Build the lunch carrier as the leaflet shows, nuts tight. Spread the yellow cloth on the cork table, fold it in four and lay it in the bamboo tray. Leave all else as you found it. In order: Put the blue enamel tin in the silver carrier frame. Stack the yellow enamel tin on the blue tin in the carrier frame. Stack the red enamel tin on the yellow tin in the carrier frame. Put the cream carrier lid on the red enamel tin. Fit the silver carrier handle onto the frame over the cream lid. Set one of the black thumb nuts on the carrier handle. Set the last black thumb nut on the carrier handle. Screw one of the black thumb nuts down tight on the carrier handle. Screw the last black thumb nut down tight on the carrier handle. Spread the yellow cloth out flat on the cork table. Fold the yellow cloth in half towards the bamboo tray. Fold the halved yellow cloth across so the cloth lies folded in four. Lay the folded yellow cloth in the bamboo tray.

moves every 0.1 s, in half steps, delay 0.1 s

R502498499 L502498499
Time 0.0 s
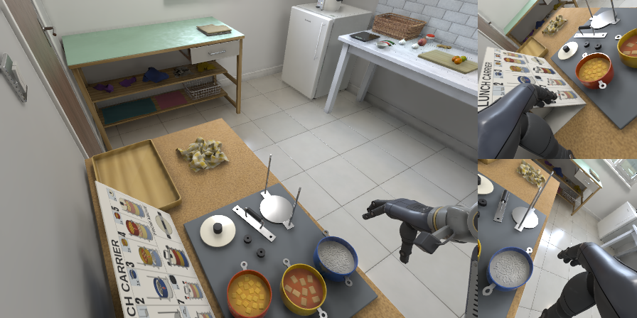C544 R590636326500600500466500594096t515488623i521606624m504606625r487607622l472604602e586635247 L494642260500600500534500406096t515512623i521394624m504394625r487393622l472396602e503658199

R502494499 L502494499
R504484499e500484500 L504482499e500484500
R503470497e502468499 L504468499e502468499
R501456497e500458500 L501454497e500458500
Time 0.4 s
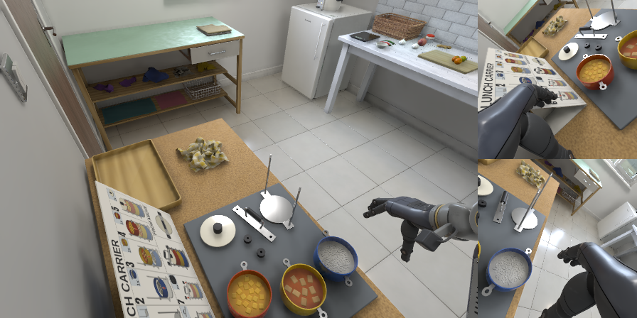C544 R590634326500600500466500594096t515488623i521606624m504606625r487607622l472604602e586633247 L494640260501600500534500406096t515512623i521394624m504394625r487393622l472396602e503656200

R501446497e499452504 L501446497e494452506
R502446499e500452506 L502448499e494452506
R504456499e501456502 L502456499e499458503
R504462499e500460500 L504460499e502460499
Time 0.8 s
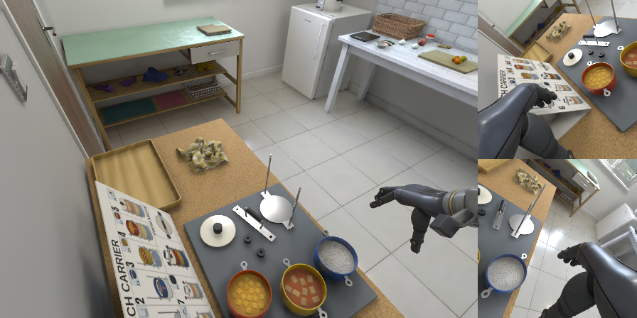C544 R590622325500600500466500594096t515488623i521606624m504606625r487607622l472604602e586623248 L494629260500600500534500406096t515512623i521394624m504394625r487393622l472396602e502646200

R502460499e500460500 L504458499e502460499
R502458499e501460502 L501458497e502460499
R501458497e501460502 L501458497e500460500
R503460497e500460500 L502458499e500460500
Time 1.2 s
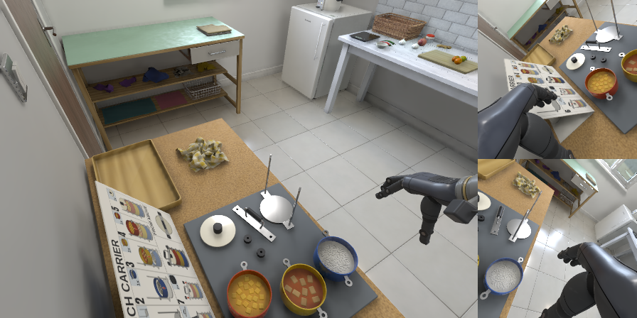C544 R590613326500600500466500594096t515488623i521606624m504606625r487607622l472604602e586614248 L494620260500600500534500406096t515512623i521394624m504394625r487393622l472396602e502637200

R504466499e501464497 L502464499e505464496
R502480499e503474497 L504478499e509476490
Le506492494
hold
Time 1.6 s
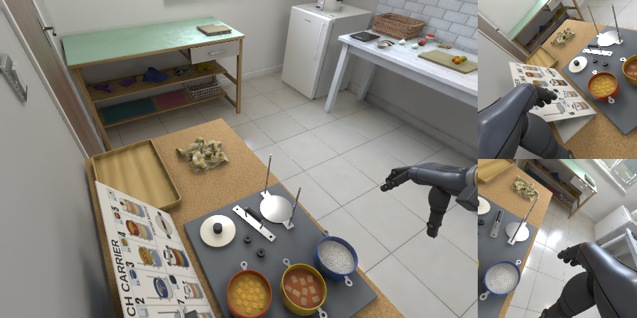C544 R589608325500600500466500594096t515488623i521606624m504606625r487607622l472604602e586607247 L494614260500600500534500406096t515512623i521394624m504394625r487393622l472396602e503630199

R504498499 L502500499
hold
hold
B500499501
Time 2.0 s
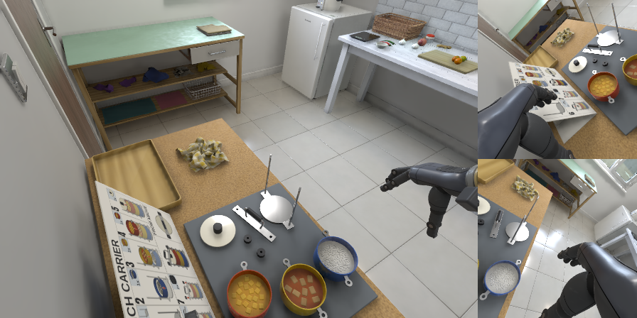C544 R590608326500600500466500594096t515488623i521606624m504606625r487607622l472604602e586607247 L494614260500600500534500406096t515512623i521394624m504394625r487393622l472396602e503630199

B501494505
B502487512
B503479519
R507500502 B504471524
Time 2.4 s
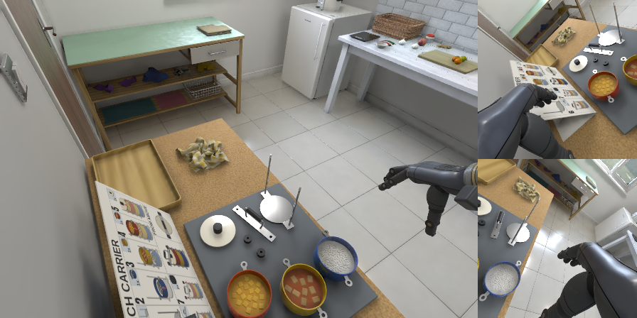C544 R589608326500600500465500594096t515488623i521606624m504606625r487607622l472604602e587607248 L495614259501600500535500406096t515512623i521394624m504394625r487393622l472396602e505630199

L506496500 B505464530
B506458536
B507453541
B508448545
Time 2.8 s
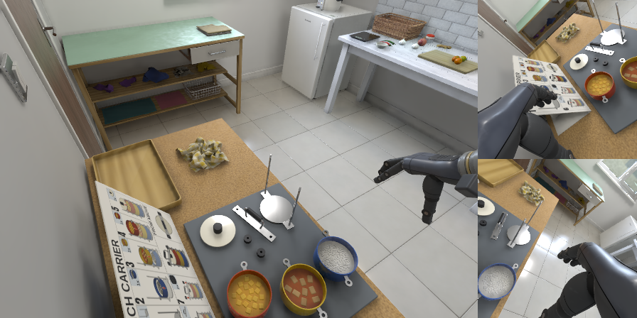C544 R589608333500600500455500589096t515488623i521606624m504606625r487607622l472604602e594607254 L503614257500600500545500411096t515512623i521394624m504394625r487393622l472396602e517630198

B509443550
B510439553
B511436556
B512433558
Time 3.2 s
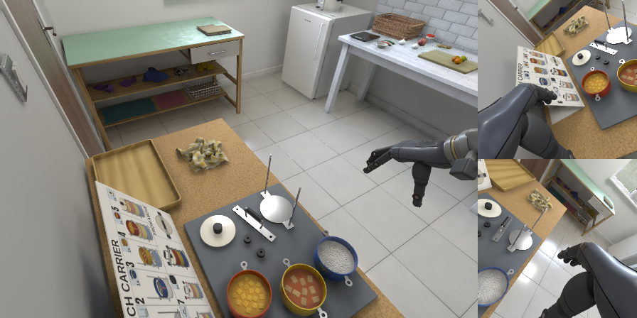C544 R588608342500600500442500581096t515488623i521606624m504606625r487607622l472604602e605607264 L514614254500600500558500419096t515512623i521394624m504394625r487393622l472396602e536630197

B512431561
B512430562
B512430562
B512430561
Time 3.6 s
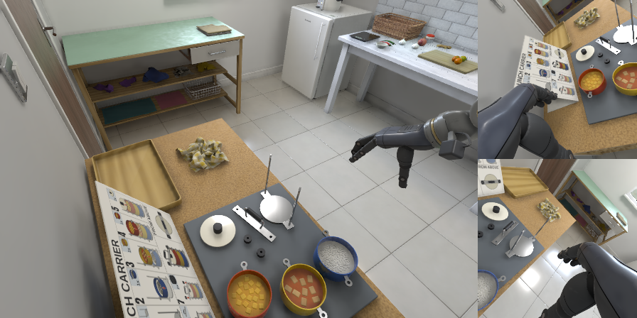C544 R584608352500600500430500571096t515488623i521606624m504606625r487607622l472604602e615607280 L526614253500600500570500429096t515512623i521394624m504394625r487393622l472396602e560630201

B512431560
B511433558
B511436555
B510440552
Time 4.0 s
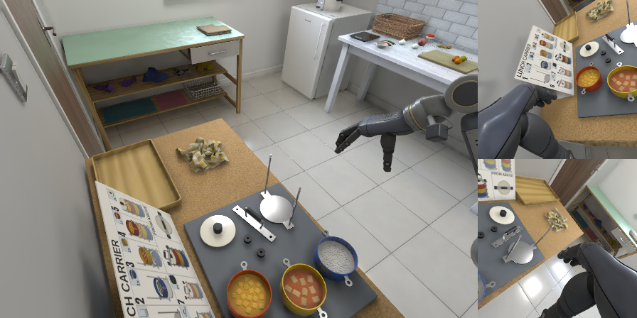C544 R578608364500600500417500555096t515488623i521606624m504606625r487607622l472604602e622607296 L541614254500600500583500445096t515512623i521394624m504394625r487393622l472396602e582630209

B509444549
B508449545
B507454540
B506460535
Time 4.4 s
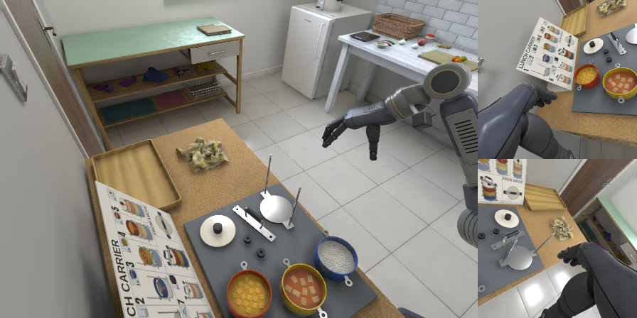C544 R573608370500600500410500544096t515488623i521606624m504606625r487607622l472604602e625607311 L551614257500600500590500456096t515512623i521394624m504394625r487393622l472396602e599630219

B505467529
B504474523
B502481517
B501488511
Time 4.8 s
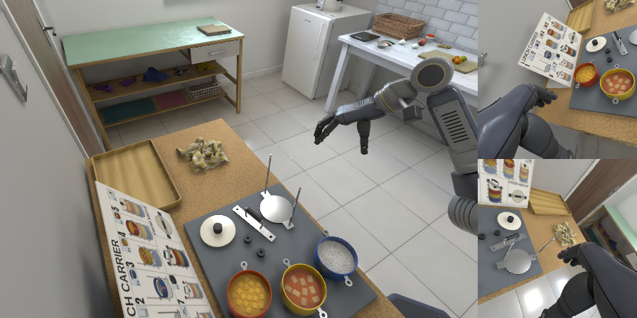C544 R569608374500600500407500536096t515488623i521606624m504606625r487607622l472604602e626607320 L557614260500600500593500464096t515512623i521394624m504394625r487393622l472396602e609630226

B501495504
B502496503
B503491509
B506482517
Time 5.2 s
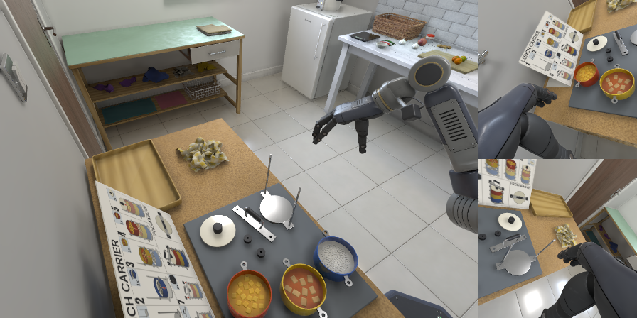C544 R567608374500600500406500533096t515488623i521606624m504606625r487607622l472604602e626607322 L558614259500600501594500467096t515512623i521394624m504394625r487393622l472396602e611630228

B509475523
B512468528
B515462534
B518457540
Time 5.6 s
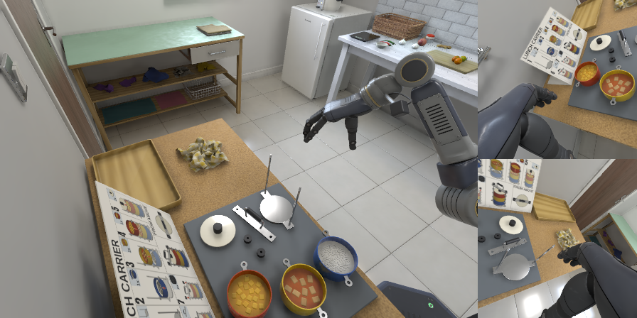C544 R561608378500600500403500526096t515488623i521606624m504606625r487607622l472604602e624607329 L561614263500600500597500474096t515512623i521394624m504394625r487393622l472396602e615630234

B520452545
B521448549
B523444553
B525440557
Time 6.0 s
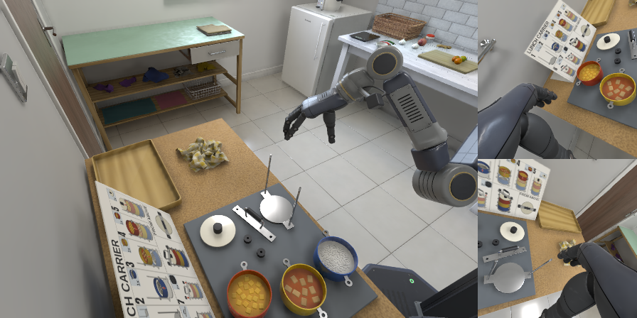C544 R548608382500600500401500512096t515488623i521606624m504606625r487607622l472604602e618607342 L564614268500600500599500488096t515512623i521394624m504394625r487393622l472396602e621630246

B526437559
B527436560
B528435561
B528435562
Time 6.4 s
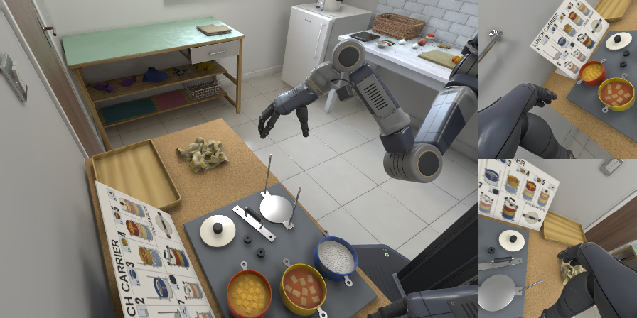C544 R534608385500600500400500497096t515488623i521606624m504606625r487607622l472604602e607607358 L567614275500600500600500504096t515512623i521394624m504394625r487393622l472396602e628630264

B527435562
B527436560
B526438558
B525441555
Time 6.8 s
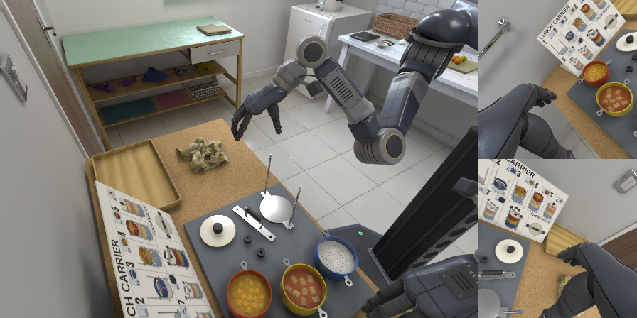C544 R516608385500600500402500478096t515488623i521606624m504606625r487607622l472604602e593607372 L569614283500600500598500522096t515512623i521394624m504394625r487393622l472396602e631630284

B523445552
B521449549
B519453544
B516458539
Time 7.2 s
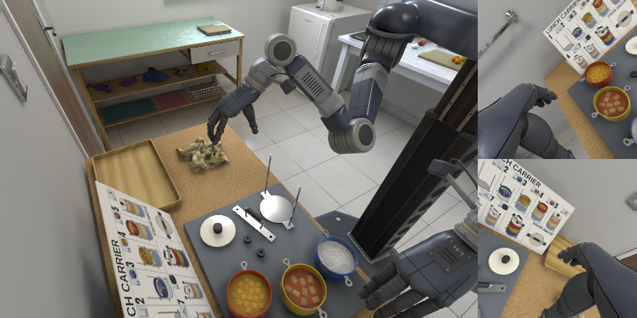C544 R498608382500600500408500461096t515488623i521606624m504606625r487607622l472604602e579607382 L569614291500600500592500539096t515512623i521394624m504394625r487393622l472396602e630630301

B514464533
B511471528
B509477521
B506484515
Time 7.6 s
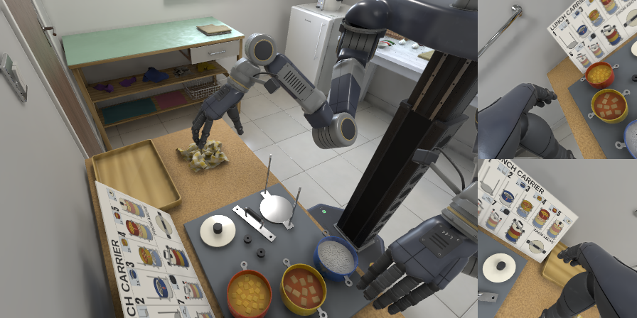C544 R490608379500600500412500452096t515488623i521606624m504606625r487607622l472604602e569607387 L569614295500600500588500548096t515512623i521394624m504394625r487393622l472396602e628630312

B503491508
hold
hold
hold
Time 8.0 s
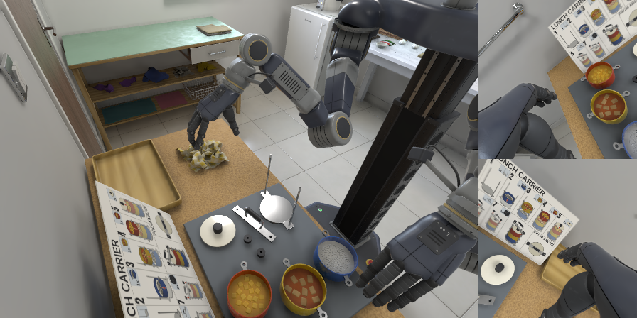C544 R488608379500600500413500450096t515488623i521606624m504606625r487607622l472604602e566607389 L569614296500600500587500550096t515512623i521394624m504394625r487393622l472396602e628630315

hold
hold
hold
hold
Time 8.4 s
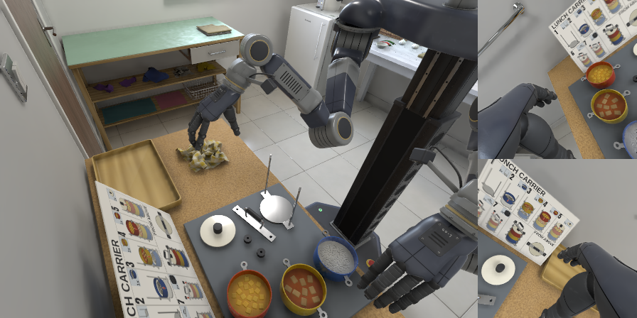C544 R488608378500600500413500450096t515488623i521606624m504606625r487607622l472604602e566607389 L569614296500600500587500550096t515512623i521394624m504394625r487393622l472396602e628630315

hold
hold
R499496504
R496490508499500504500
R492478513499498509500e485502507
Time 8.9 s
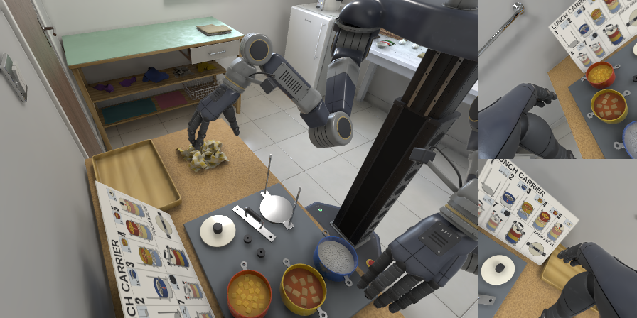C544 R488607379500600500413500450096t515488623i521606624m504606625r487607622l472604602e566607389 L569614296500600500587500550096t515512623i521394624m504394625r487393622l472396602e628630315

R487464519500498513500e476502510
R481456525499498515500e468500513
R475454527495498516500e462502519
R470452531494500519500e453504529
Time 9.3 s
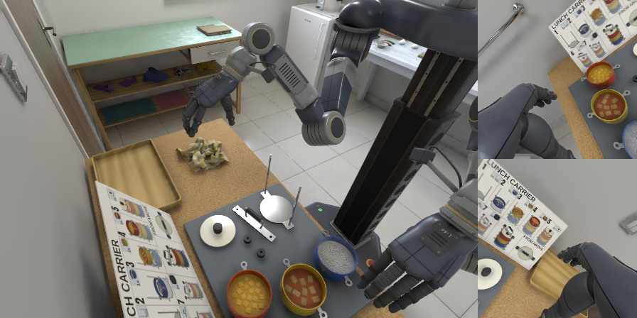C544 R484599382490599499414491449096t515488623i521606624m504606625r487607622l472604602e562607390 L569614296500600500587500550096t515512623i521394624m504394625r487393622l472396602e628630315

R467450534494500521500e450506534
R466446537494498521500e446506539
R469444540497496522500e442508547
R472444543498496526500e443510555
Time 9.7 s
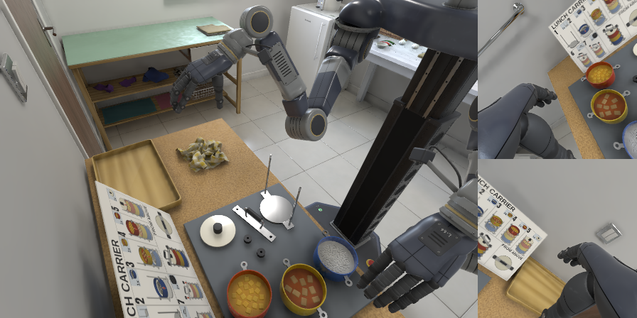C544 R476588389475597495417476449096t515488623i521606624m504606625r487607622l472604602e551608397 L569614296500600500587500550096t515512623i521394624m504394625r487393622l472396602e628630315

R477446544500494525500e443512563
R483450544504492524500e444510572
R489458544508490523500e447510579
R494466540509488520500e453510586
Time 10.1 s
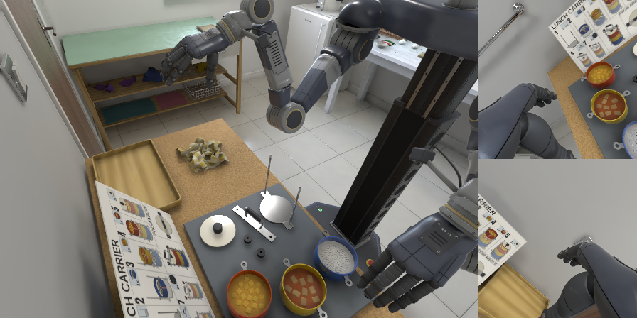C544 R470577398457590496426462444096t515488623i521606624m504606625r487607622l472604602e538610411 L569614296500600500587500550096t515512623i521394624m504394625r487393622l472396602e628630315

R499476536510488518500e459510592
R503488533513488515500e467510596
R508502531516486509500e474510599
R513514527516484505500e483508601
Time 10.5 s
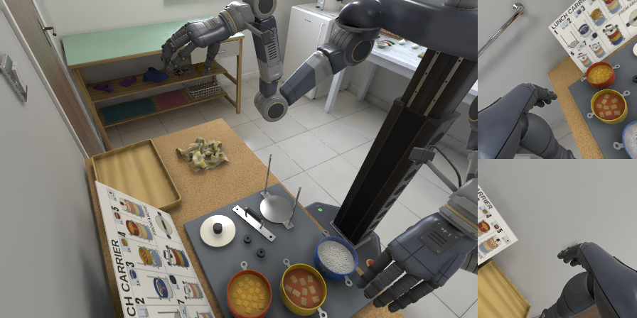C544 R470572405447585499435459436096t515488623i521606624m504606625r487607622l472604602e529612430 L569614296500600500587500550096t515512623i521394624m504394625r487393622l472396602e628630315

R516528522513484500500e492508602
R517540518508486493500e500508601
R521550518508488487500e508506599
R528560520507490483500e515504594
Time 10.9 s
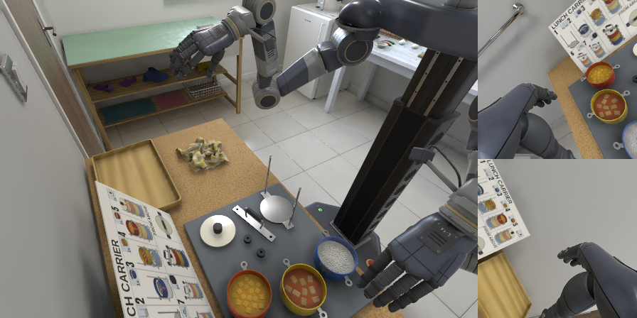C544 R473580410448585502444467424096t515488623i521606624m504606625r487607622l472604602e527614453 L569614296500600500587500550096t515512623i521394624m504394625r487393622l472396602e628630315

R532568521506490479500e524504589
R536570524504492475500e528504583
R540570525504492473500e532502576
R542570524501494472500e533502567
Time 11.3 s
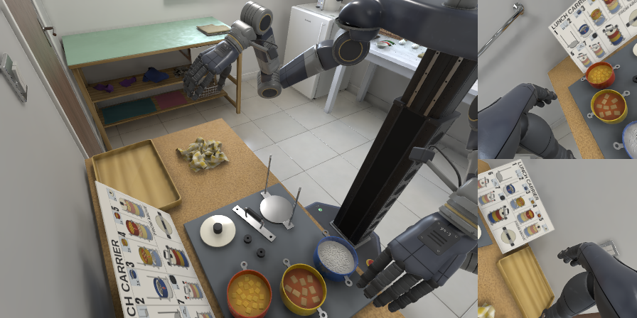C544 R480595415462593503445480419096t515488623i521606624m504606625r487607622l472604602e531615472 L569614296500600500587500550096t515512623i521394624m504394625r487393622l472396602e628630315

R544564523499496471500e535502560
R543558521499498471500e534500552
R542552519499498473500e532498544
R542544518499498477500e529500537
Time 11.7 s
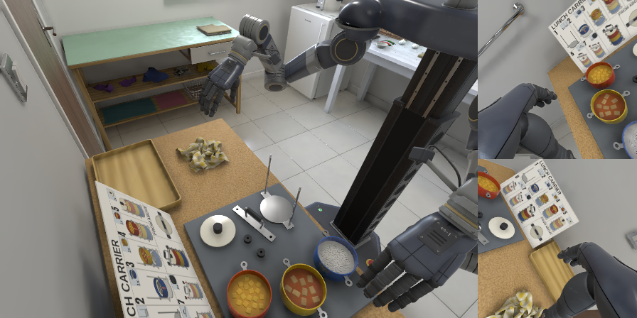C544 R489608419480598502444491418096t515488623i521606624m504606625r487607622l472604602e539615486 L569614296500600500587500550096t515512623i521394624m504394625r487393622l472396602e628630315

R537536515497500480500e527502531
R531528511496500482500e522500522
R524520509497500486500e516498516
R517512507499502492500e510498511
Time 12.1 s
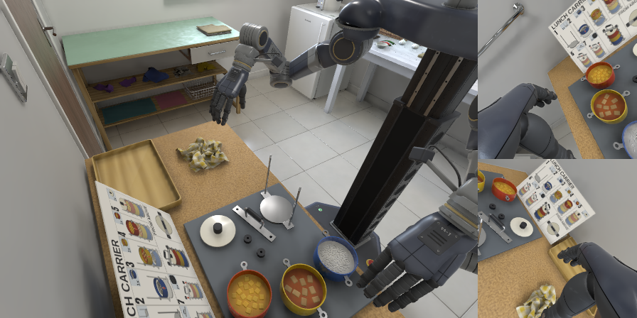C544 R498617422497600500444498417096t515488623i521606624m504606625r487607622l472604602e545616493 L569614296500600500587500550096t515512623i521394624m504394625r487393622l472396602e628630315

R509506503501502496500e504498505
R504502501499500498500
hold
hold
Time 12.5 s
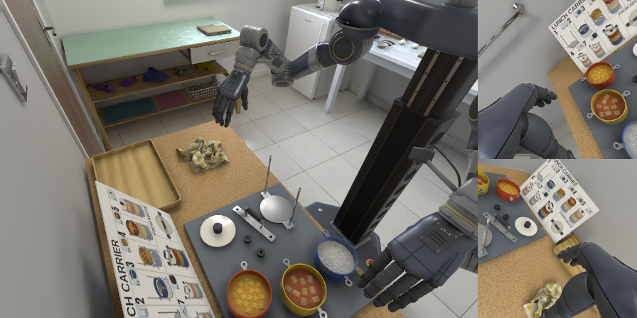C544 R500619423500600500443500418096t515488623i521606624m504606625r487607622l472604602e547615495 L569614296500600500587500550096t515512623i521394624m504394625r487393622l472396602e628630315

hold
hold
R503496501
R504496501
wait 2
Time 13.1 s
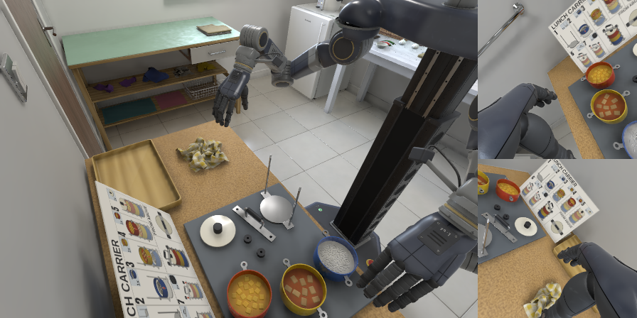C544 R500618423500600500443500418096t515488623i521606624m504606625r487607622l472604602e547615495 L569614296500600500587500550096t515512623i521394624m504394625r487393622l472396602e628630315

L503520520500512500500
L503542541501524502500
L503554552499532503500
L504558556499534503500
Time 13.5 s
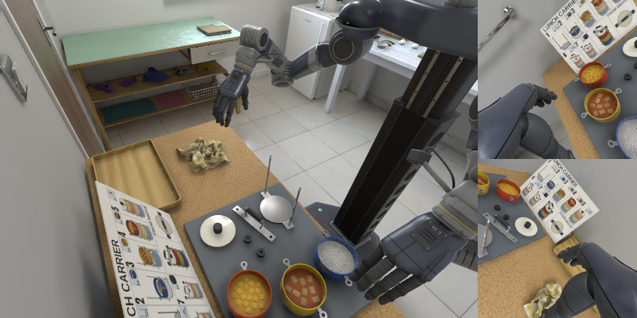C544 R500618423500600500443500418096t515488623i521606624m504606625r487607622l472604602e547615495 L569619300500600501591500542096t515512623i521394624m504394625r487393622l472396602e630633320

L503560560501536502500
L503562560501536502500
L503562560499536503500
L503562560499536503500
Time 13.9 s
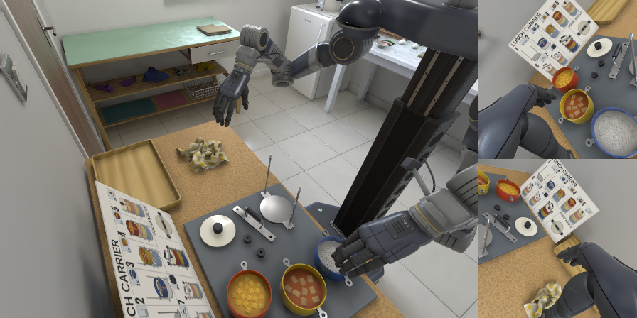C544 R500618423500600500443500418096t515488623i521606624m504606625r487607622l472604602e547615495 L569630311498600500598501519096t515512623i521394624m504394625r487393622l472396602e637642336

L503560554501536502500
L504560549501536502500
L503564539501526502500
L503564528501514502500
